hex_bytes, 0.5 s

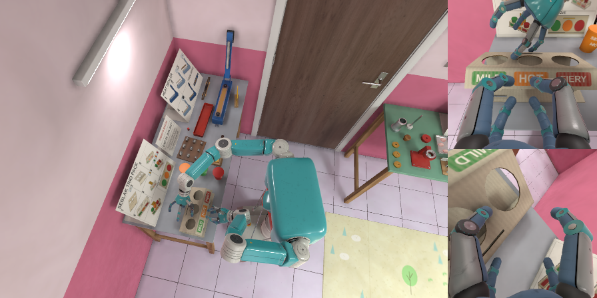R -235 1551 390, -18 77 -62, -98 -8 19, 114, tips 0 -65 123, 62 0 123, 0 63 123, -63 0 123. L -67 1541 376, -85 50 17, -20 -61 76, 34, tips 0 24 123, 25 0 123, 0 -23 122, -24 0 123. Base. Camera 1625, 1 89 46, 100 -1 0

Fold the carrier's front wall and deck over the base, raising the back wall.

7BB7DF84E80080080020280080E8078008008008008008008008008006EB8A37258EE727801B818008008008008008008007F480D800800800800800800
